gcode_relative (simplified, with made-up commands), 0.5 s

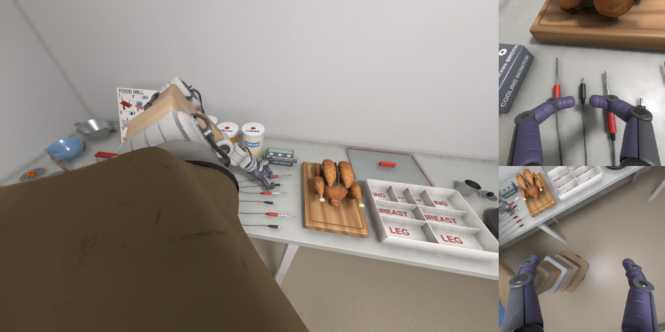R 285 -292 412, 36 38 -85, 48 -86 -18, 126, tips 0 -74 146, 0 74 147. L 345 516 32, 64 -18 -74, -35 -94 -7, 19, tips 0 19 130, 0 -17 131. Base. Head 67 45. Camera 44 76 645, 28 65 -70, 92 -39 0

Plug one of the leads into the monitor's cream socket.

T2 G91 G1 X4.6 Y-1.5 Z-5.7 A0.0 B0.0 C0.0 S19.5
